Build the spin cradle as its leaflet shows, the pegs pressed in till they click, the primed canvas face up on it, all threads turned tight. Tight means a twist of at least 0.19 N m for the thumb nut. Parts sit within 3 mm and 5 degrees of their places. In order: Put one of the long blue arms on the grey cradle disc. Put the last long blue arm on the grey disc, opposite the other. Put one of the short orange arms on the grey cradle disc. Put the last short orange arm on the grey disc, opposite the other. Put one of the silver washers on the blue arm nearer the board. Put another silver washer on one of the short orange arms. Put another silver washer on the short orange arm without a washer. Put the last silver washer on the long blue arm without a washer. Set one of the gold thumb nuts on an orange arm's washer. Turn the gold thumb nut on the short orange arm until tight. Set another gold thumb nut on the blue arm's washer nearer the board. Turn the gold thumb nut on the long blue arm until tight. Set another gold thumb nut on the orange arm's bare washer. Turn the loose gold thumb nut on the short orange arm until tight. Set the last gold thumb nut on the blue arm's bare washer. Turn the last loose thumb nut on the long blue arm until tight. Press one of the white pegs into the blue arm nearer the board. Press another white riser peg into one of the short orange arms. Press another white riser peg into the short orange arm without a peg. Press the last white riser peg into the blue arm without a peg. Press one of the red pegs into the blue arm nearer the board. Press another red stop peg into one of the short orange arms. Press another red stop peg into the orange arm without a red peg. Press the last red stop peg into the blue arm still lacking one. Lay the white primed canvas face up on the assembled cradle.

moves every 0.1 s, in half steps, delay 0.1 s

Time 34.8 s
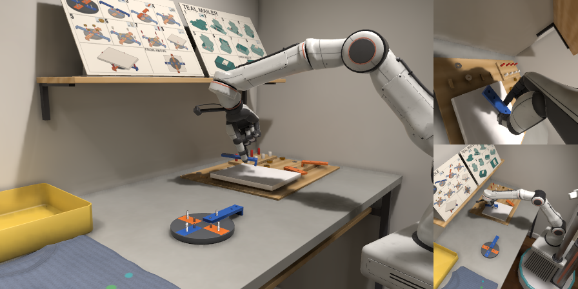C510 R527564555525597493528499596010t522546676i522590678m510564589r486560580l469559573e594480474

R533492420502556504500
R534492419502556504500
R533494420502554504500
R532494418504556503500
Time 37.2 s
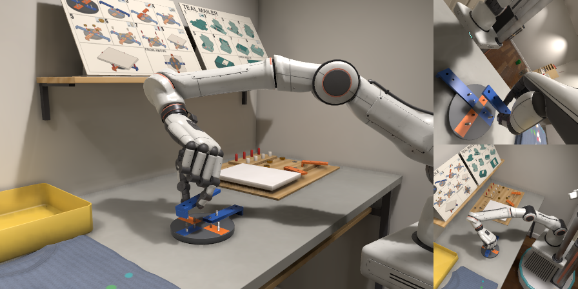C510 R482565439482594472578497438010t522546676i522590678m510564589r486560580l469559573e567504458

R468534475488508512500
R489532492492504511500
R500518500495502509500
hold
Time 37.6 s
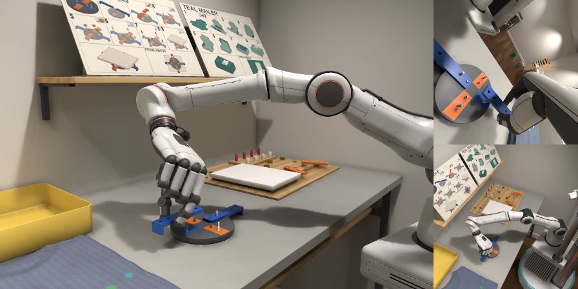C510 R476572434475591468575498434010t522546676i522590678m510564589r486560580l469559573e566505458

hold
hold
hold
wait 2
R502500499
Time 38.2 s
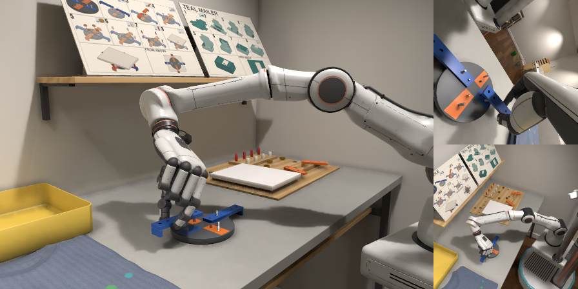C510 R476572434473590467575499434010t522546676i522590678m510564589r486560580l469559573e567504458

R499502498501498497500
R499504498503498496500
R499506498505498496500
R499504498
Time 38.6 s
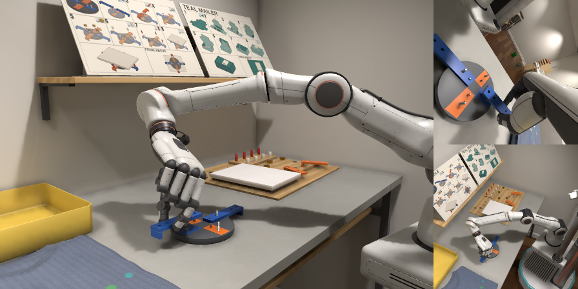C510 R475574434475592468576498435010t522546676i522590678m510564589r486560580l469559573e565507458

R501506497502500499500
R503504496t503540483i508459481r499501499
R502502495
R503502496
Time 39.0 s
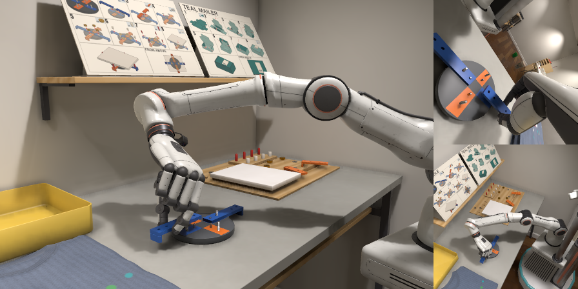C510 R475575434476592469576498435010t521546676i522590678m510564589r485561580l469559573e564508457

R504504498
R503506501
R503506501
R503508501
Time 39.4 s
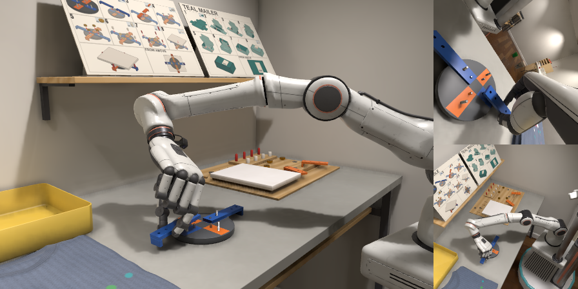C510 R475577433476592469576498435010t520546676i522590677m510564589r485561580l469559573e564508457

R502508499
R502508499
R502508499
R503508501
